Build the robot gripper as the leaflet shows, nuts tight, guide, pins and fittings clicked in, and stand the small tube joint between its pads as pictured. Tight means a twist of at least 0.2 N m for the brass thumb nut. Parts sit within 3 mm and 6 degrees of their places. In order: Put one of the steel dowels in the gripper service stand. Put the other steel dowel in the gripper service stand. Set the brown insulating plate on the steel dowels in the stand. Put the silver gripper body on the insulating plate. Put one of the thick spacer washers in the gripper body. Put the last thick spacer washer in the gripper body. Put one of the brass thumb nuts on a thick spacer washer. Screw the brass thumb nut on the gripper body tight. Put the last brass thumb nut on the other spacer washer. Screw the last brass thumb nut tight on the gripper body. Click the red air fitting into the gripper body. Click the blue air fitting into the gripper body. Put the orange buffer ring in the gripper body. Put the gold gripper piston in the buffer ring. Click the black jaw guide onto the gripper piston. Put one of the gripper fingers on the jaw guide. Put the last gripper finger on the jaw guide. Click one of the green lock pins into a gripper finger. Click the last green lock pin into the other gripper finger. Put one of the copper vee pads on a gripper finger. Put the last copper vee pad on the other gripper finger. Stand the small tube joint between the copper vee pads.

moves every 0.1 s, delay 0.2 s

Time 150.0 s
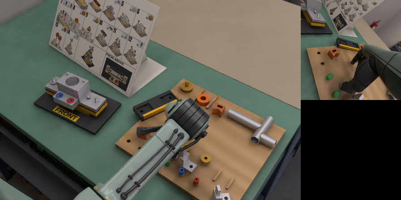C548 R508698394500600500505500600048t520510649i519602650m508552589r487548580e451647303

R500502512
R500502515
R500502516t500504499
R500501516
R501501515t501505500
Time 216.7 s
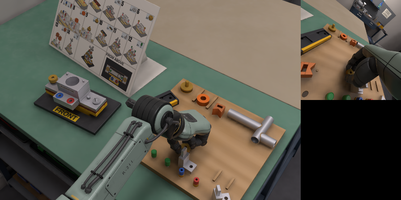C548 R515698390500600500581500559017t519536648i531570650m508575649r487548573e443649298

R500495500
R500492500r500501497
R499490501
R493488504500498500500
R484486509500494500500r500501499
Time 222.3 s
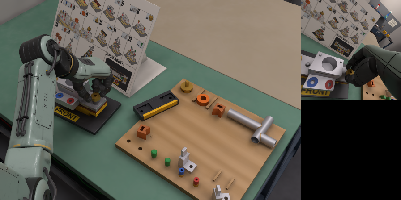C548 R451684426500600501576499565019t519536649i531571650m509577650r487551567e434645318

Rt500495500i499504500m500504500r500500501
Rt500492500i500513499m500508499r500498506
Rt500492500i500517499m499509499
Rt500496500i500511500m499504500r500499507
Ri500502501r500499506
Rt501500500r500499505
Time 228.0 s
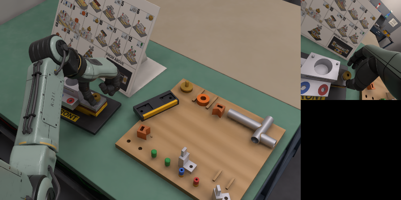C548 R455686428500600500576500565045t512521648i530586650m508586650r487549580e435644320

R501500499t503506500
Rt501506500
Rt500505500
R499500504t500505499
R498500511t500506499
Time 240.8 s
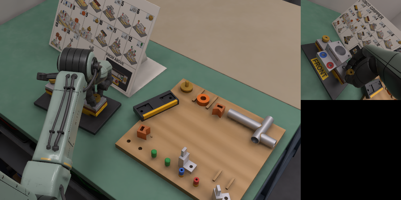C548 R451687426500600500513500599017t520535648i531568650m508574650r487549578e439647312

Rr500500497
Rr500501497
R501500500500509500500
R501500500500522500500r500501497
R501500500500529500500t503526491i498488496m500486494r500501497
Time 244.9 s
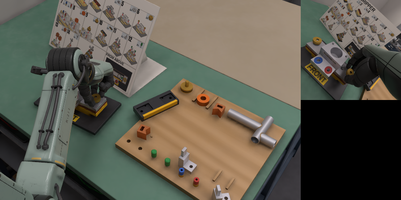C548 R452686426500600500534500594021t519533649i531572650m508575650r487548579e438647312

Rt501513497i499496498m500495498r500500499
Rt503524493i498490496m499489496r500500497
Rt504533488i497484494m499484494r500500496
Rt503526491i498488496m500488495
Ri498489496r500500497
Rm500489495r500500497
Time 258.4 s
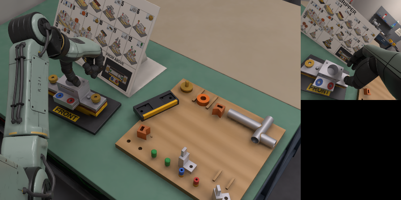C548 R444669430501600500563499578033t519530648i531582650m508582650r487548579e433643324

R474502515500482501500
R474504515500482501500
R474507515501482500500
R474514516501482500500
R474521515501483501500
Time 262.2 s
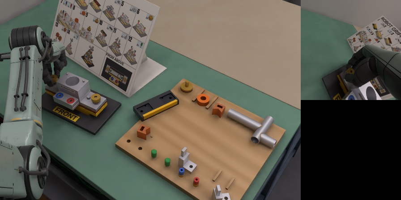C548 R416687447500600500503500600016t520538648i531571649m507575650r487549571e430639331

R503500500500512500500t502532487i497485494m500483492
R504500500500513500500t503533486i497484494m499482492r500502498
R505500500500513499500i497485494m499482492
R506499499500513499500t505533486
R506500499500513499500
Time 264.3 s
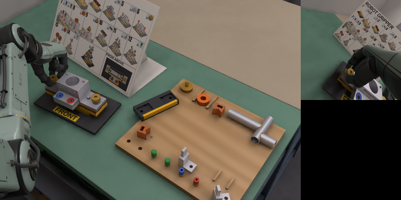C548 R417687447500600501540500592021t516535648i532572650m507577650r487552567e426638333

Rt503496500i499506500m501502500r500497508
R500499499t502499500r500499507
R501493499t501501500r500500505
R501487500r500500503
R501484500r500500502
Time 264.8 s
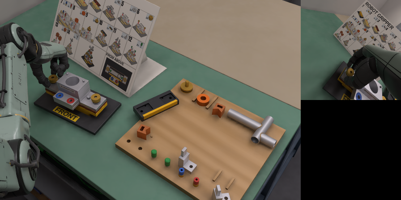C548 R416686447500600500540500592033t519530648i531582650m508582650r487548577e426638333

R500486500
R500491500
hold
hold
hold
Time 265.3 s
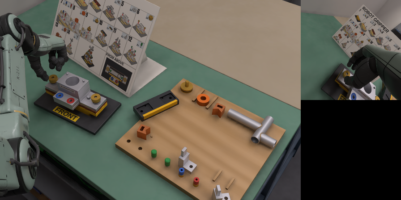C548 R417680447500600501540500592032t519530648i531582650m508582650r487549580e426638334

Rt500499501i500502501m500499500
Rt500490502i498513503m499491495
Rt500475503i496527503m499475473
Rt500464499i492534499m500473455
Rt501469497i494528496m501486454
Rt500481496i493516496m501496470
Rt500492498
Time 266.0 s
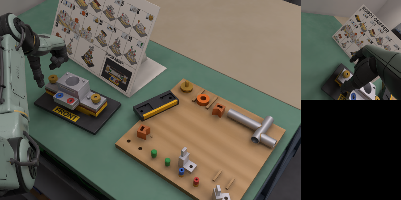C548 R417680447500600500540500592065t519500650i525615652m507554611r487549580e426638334

Rm500499495
hold
hold
R505492496t500503501i500496501
R512483490499500499500t500507501i500493501
R522479483499500498500t500509501i500491500
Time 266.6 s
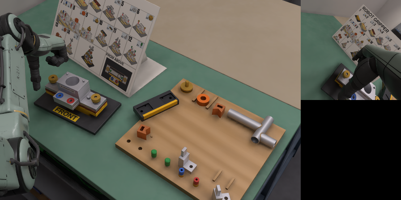C548 R417680447500600500540500592082t519487647i519623649m507553590r487549580e426638334

R530480476499500498500t500510500i500493499
R536486471499500498500t500510500
R538494470498500497500t500510500i500495499
R539500470498500497500t500511500i500493500
R539502469498500497500t500511500i500491500
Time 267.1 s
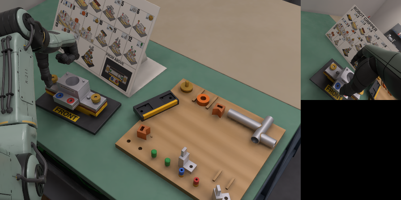C548 R430670436503600500540499592061t519501649i520609650m507553590r487549580e430642326

R539503469498501497500t500511500i500490500
R539504469498501497500t500510500i500489500
R539504469498500497500t500510500i500489500
R538504470498500497500t500509500i500489500
R538504470t500509500i500489500
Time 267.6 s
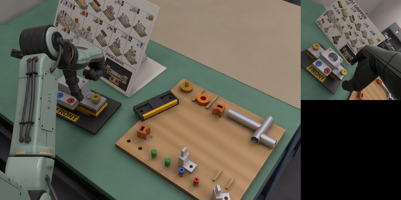C548 R451671419508600497540499591038t519517649i520596650m507553590r487549580e436647312

R539504470499500497500t500509500i500490500
R538504470499500497500t500504500i500495500
R538505470498501497500t500503500i500496500
R538505470498501497500t500502499i500496499
R538504470498500497500t501513497i502486497m500500497r500500498
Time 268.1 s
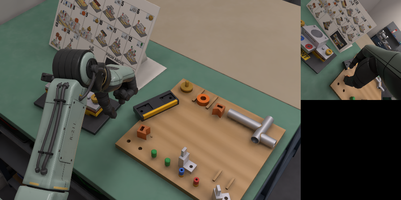C548 R472673402512599495540499592017t519530649i520581650m507553590r487549580e438649298

R538504470499500496500t500502500i500499500m501500500r500500501
R538504470499500496500t501505499i501495499m500500499r500500499
R538504469498501497500t500496501i499507501m500500501r500500501
R538505469498501497500t500497501i499505501m500500501
R539507470499500497500
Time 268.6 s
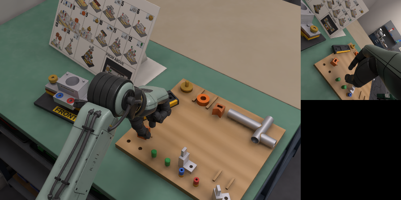C548 R493675385517598493540499592007t520537648i521574649m508553589r487548579e437650289

R537510471499500497500
R535517473498500497500
R531524476498501497500
R523527481
R515524487499500498500
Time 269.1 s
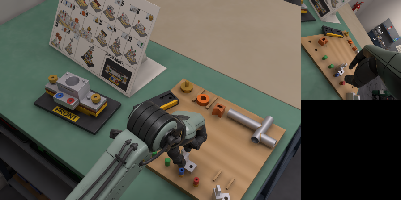C548 R514681368521597491540500592013t520534649i520578650m508553590r487549580e435650287

R508514494
hold
R500500500
hold
R499501500
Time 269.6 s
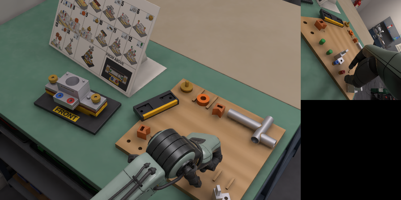C548 R522690362523597490541500591013t520534649i520578650m508553590r487549580e434650286

R496506501
R493512502501500500500
R495515501
R498516500
R500510500
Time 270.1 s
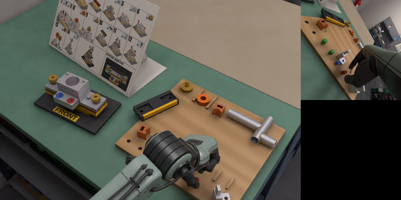C548 R520693362524597490541500591013t520534649i520578650m508553590r487549580e433650285

hold
hold
Rt500503500i500498500
Rt500506500i501495500
Ri501495500
Rt500505500i501495500
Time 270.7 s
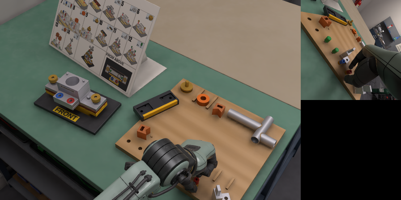C548 R520697362524597490541499591012t520534649i520578650m508553590r487549580e432650284

Rt500504500i500495500
Rt500504500i500495500
Rt500502500
Rt500503499i501496499m500500499r500500499
Rt500507497i501493497m500499496r500500496
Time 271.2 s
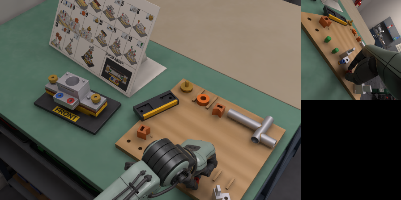C548 R520697362524597490541499591001t520541649i521571651m508553590r487549580e432650284

Rt500508497i501493497
Rt500509498i501492498m500500496r500500496
Rt501508498m500500496r500500497
Rm500500496r500500497
Rm500500496r500501497
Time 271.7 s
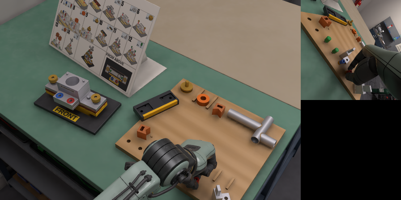C548 R520697362524597490541499591000t519542648i521570650m508552586r487549575e432650284

hold
Rm500500496r500501497
R499498500
R499495500m500500497r500501497
R500492500
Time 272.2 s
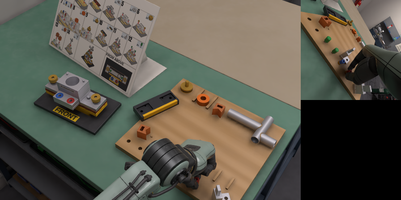C548 R520697362524597490541499591000t519543648i521570651m508552580r487550571e432650284

R500489500m500501498r500501498
R498481501500499500500
R494473504500498500500
R486466510500494500500
R477463515500489500500
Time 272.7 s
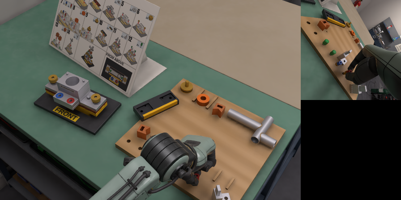C548 R519691363524597491540499592000t520543648i521570651m508553576r487551567e432650284

R470470520500486500500
R466481523500484500500
R463489525500482501500
R462494526500481501500
R462496527501481501500
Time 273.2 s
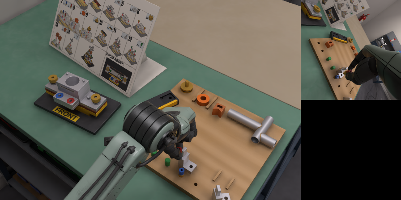C548 R506675372527596496520498598000t520543648i521570651m508553576r487551567e434650285

R461497527501481501500
R461497526501482501500
R461497526501482501500
R462497526501481501500
R462497526500481501500
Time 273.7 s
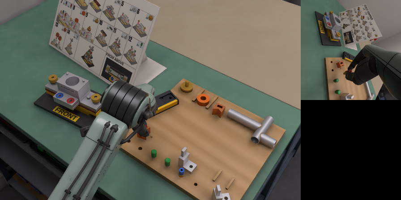C548 R486673387526596505486498599000t520543648i521570651m508553576r487551567e436650288

R462497526500481502500
R462496527501481502500
R462497527501482501500
R462497526501482501500
R462496526501481502500
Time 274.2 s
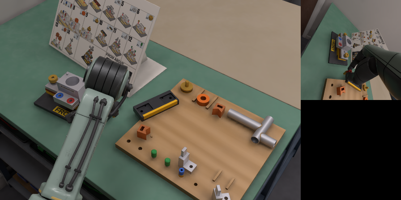C548 R465671402522596514452498588000t520543648i521570651m508553576r487551567e440649297

R462497527501481502500
R462499527500481501500
R464501526500482501500
R469507522501485502500
R477514517501489502500
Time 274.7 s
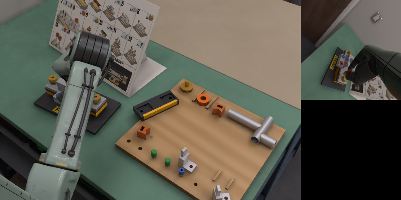C548 R444669417515597521425497566000t520543648i521570651m508553576r487551567e442647311

R488520509500494501500
R496522503
R499515499
R500505499
R500500500501500500500
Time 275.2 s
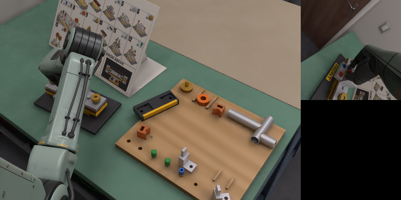C548 R434677424510597523415496553000t520543648i521570651m508553576r487551567e441645318

hold
R501500500
R501502499501500502500
R501504498502500503500
R501504498t501507498i501491497m500501500r500501500
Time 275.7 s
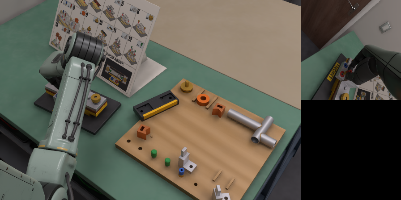C548 R434678424510597524415496553000t520543648i521570651m508553576r487551567e441645317

R501504499
R500504500
R500504500
R500503500
hold
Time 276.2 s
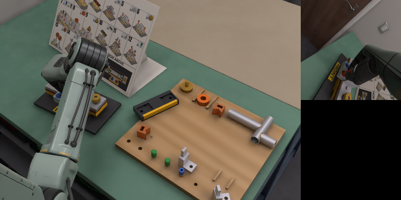C548 R434680424507596526415493553001t520542648i521569650m508554576r487552567e441645315

hold
R500502500
R500504500
hold
R500502500
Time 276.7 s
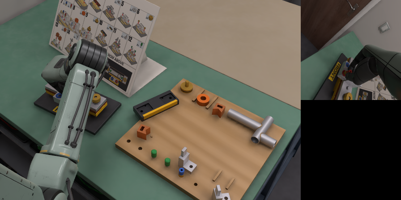C548 R434682424508596526415493553001t520542648i521569650m508554576r487552567e441646315

R500503500
R500504500
R500504500
R500505500
hold
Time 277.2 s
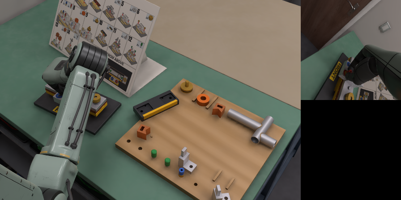C548 R434683424508596526415493553000t520542648i521569650m508554576r487552567e441646315

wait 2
R500502500
R500500500
R500498500
R501496500
hold
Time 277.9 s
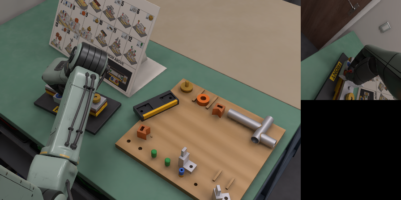C548 R434683424508596526415493553000t519542648i521569650m508554576r487552567e441646315

hold
R500499499
R500500500t501505499i501493498
Rt500502500i500498500
Rt500499500i500501500
hold
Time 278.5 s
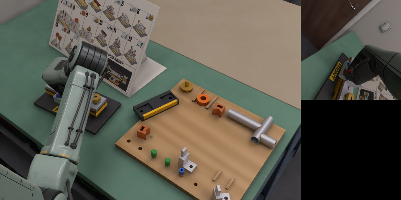C548 R434683424508596526415493553001t520542649i521570650m508554576r487552567e441646315

Ri500501499
Rt500499500
Rt500497500i499503500
R500500499t500495500i499506500m500499503r500498503
Rt500496500i500505500m500499504r500497507
Rt500498500i500502500m500499509r500497508
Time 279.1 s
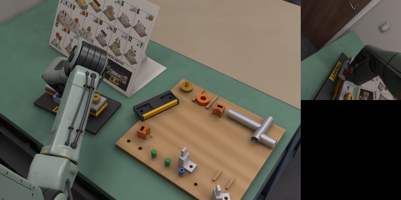C548 R434683424508596526415493553005t520540649i521572650m508554576r487552567e441646315

Rm500500506r500499507
Rm499501505r500500505
Rm499500503r500500504
Rm500500503
hold
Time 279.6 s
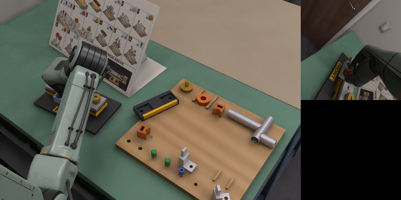C548 R434683424508596526415493553010t520536649i521577650m508553585r487549577e441646315

R500498500m500500502
R500489500
R501479500t500499500i500502500m500499502
R504476497500504500500t500498500
R507479494499509500500i499502500
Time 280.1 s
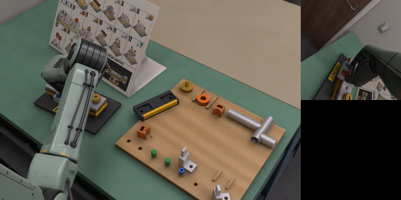C548 R434679424508596526415493552010t520536649i521576650m508553589r487549580e441646315

R511485492499513501500
R514491490499517500500
R516495489499518500500
R516497489499518500500
R516499489499518500500
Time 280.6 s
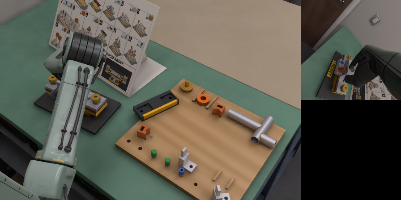C548 R439671419513597522429493570012t519534649i520578650m508552590r487549580e441647311

R515501489499518500500
R515502489499519500500
R515502489499519500500
R516503490500518500500
R516503490500518499500
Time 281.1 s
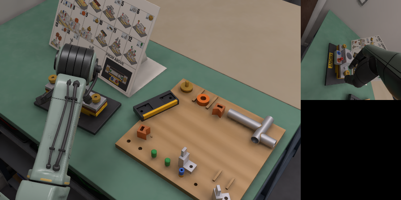C548 R448671413518597515458494591012t519534649i520578650m508552590r487549580e439648302

R516503489499518500500
R516503489499518500500
R516503489499518500500
R516503489499518500500
R516503489499518500500
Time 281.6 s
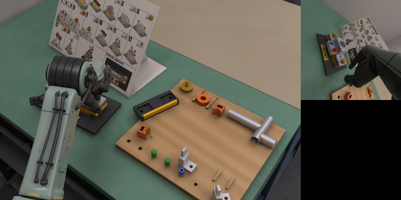C548 R457673406521598507492494600012t519534649i520578650m508552590r487549580e437649295

R516503489500518500500
R516503490500518500500
R517503490499519500500
R517503489499519500500
R517502489500518500500
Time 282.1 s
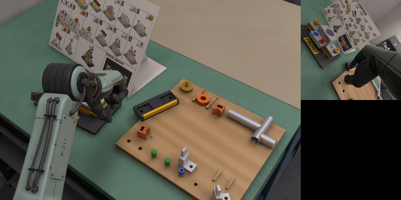C548 R467674400520598499527495596012t520534649i520578650m508552590r487549580e436650291

R516502489500518500500
R516503489499518501500
R517503490499518501500
R517503490499518500500
R517503489500518500500
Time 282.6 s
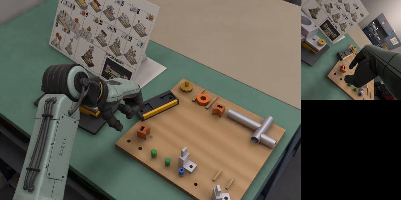C548 R476676393517598492559496581012t520534649i520578650m508552590r487549580e436650291

R517503489500518500500
R517503488500518500500
R517503488500519500500
R517503489500519501500
R517502489500518501500
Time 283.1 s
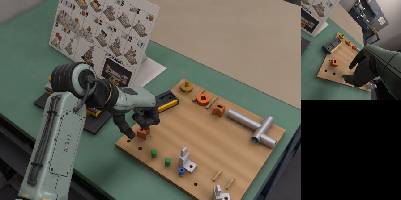C548 R485677387512598488583497556012t520534649i520578650m508552590r487549580e437649294

R517502489499518500500
R517503489500518500500
R518503489500518500500
R517502488500518500500
R517503488500518501500
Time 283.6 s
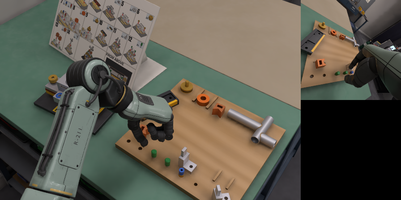C548 R494679380505599485597498523012t520534649i520578650m508552590r487549580e439649298

R517503488500518501500
R517504488500518500500
R517506488500518500500
R517510488500518500500
R517514488500518500500
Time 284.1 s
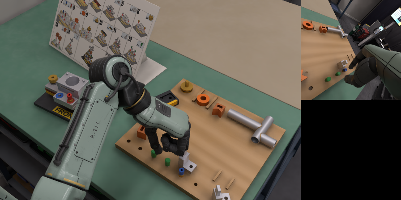C548 R503681373499599485599500488012t520534649i520578650m508552590r487549580e442648304

R515518490501516500500
R512520491501513500500
R507514494500508499500
hold
hold
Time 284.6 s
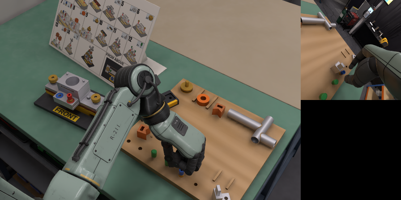C548 R511690368494599488592501460012t520534649i520578650m508552590r487549580e446647307

hold
R500506505
R501512508
R501515506
R500515502
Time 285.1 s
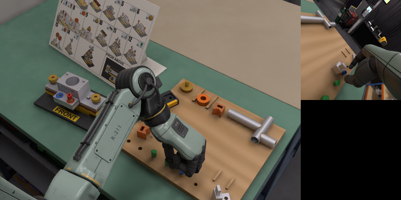C548 R511692369495599487591500459012t520534649i520578650m508552590r487549580e446647308

R499509500
hold
R500500500
Rt500502500i500498500
Rt500506500i501495500
